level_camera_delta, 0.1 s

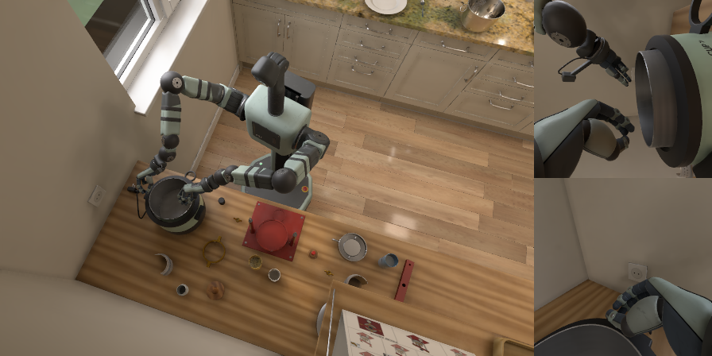R -530 1301 467, -8 64 -76, -99 2 12, 3, tips 20 29 103, 19 46 104, 5 43 103, -8 36 47. L -349 1293 415, -43 63 -65, 90 36 -24, 0, tips 3 -35 100, 20 -43 104, 6 -49 104, -8 -36 47. Base. Camera 1527, 0 93 38, 100 0 0

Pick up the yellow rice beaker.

R503498503500500500517t495492502i501512502m500513502r500499504 L503498502500500500518t507512504i500488501m500490501r500502505
